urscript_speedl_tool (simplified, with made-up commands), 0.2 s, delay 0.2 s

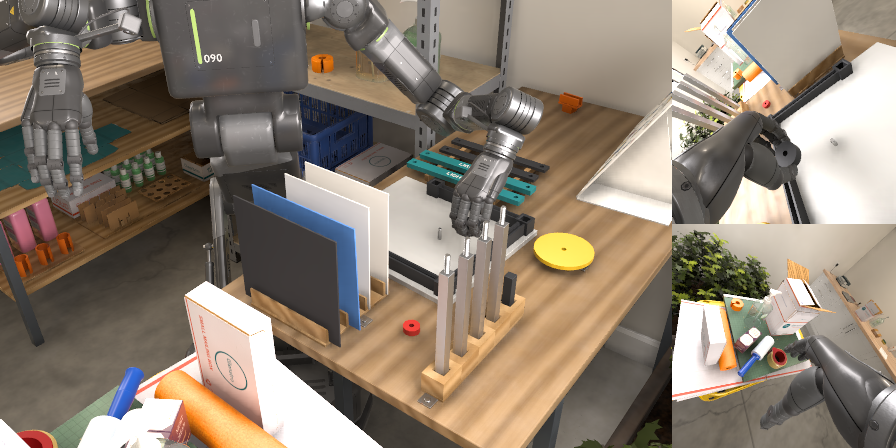R -377 468 866, 0 100 0, 6 0 -100, 96, tips 15 -12 123, 21 106 124, 4 106 125, -13 107 122, -28 104 102. L 216 746 1096, 0 100 0, 69 0 72, 31, tips 15 -23 124, 22 -69 126, 4 -68 125, -12 -63 122, -28 -65 109. Base. Camera 1629, -3 56 83, 100 5 0

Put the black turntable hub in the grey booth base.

right: speedl(in_tool([-0.001, -0.002, -0.001, 0.00, 0.00, 0.00]), a=5)
right: rq_move(0)
right: set_thumb([0.000, 0.000, 0.000])
right: set_index([0.000, 0.000, 0.000])
right: set_middle([0.000, 0.000, 0.000])
right: set_ring([0.000, 0.000, 0.000])
right: set_little([0.000, 0.000, 0.000])
left: speedl(in_tool([0.092, 0.003, 0.035, -0.01, -0.03, 0.13]), a=5)
left: rq_move(211)
left: set_thumb([0.000, 0.000, 0.000])
left: set_index([0.000, 0.000, 0.000])
left: set_middle([0.000, 0.000, 0.000])
left: set_ring([0.000, 0.000, 0.000])
left: set_little([0.000, 0.000, 0.000])
set_base([0.000, 0.000, 0.00])
